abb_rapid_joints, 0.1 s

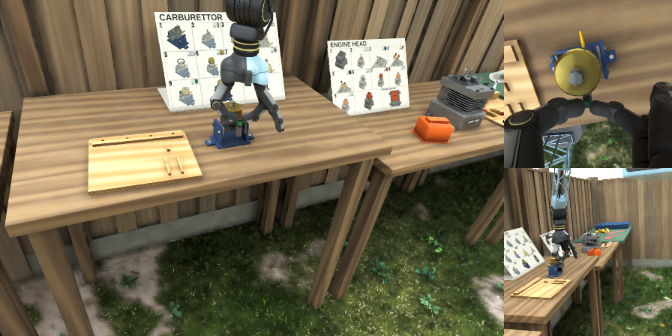R joints 27 77 -8 73 17 32 55, 716 -405 91, 1 0 -100, -14 -99 -1, 6, tips 0 -17 159, 30 106 172, 0 12 161, -30 101 173. Torso joints 903. Camera -36 -156 503, 76 -30 -58, -31 -95 9
MoveAbsJ [26.7,76.6,-8.5,72.6,16.6,31.8,55.2], vmax, fine, tool0;
g_MoveTo 5.5;
Set_thumb [0.0,-16.8,158.5];
Set_index [30.3,105.8,171.6];
Set_middle [0.0,12.0,160.9];
Set_ring [-30.3,101.1,173.2];
Set_torso [903.3];

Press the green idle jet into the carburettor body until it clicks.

MoveAbsJ [26.7,76.8,-8.4,72.5,16.6,31.7,55.1], vmax, fine, tool0;
g_MoveTo 0.0;
Set_thumb [0.0,-12.4,156.5];
Set_index [30.3,111.5,167.4];
Set_middle [0.0,5.7,157.8];
Set_ring [-30.3,100.7,173.4];
